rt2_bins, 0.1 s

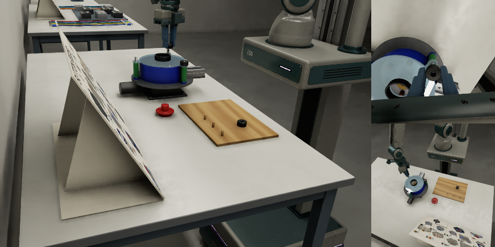R 428 -209 152, 0 0 -100, -92 -40 0, 25. Base. Camera 897 981 431, -38 -82 -42, -92 40 4

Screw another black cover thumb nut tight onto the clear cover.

0 128 128 127 128 128 128 254 128 128 128
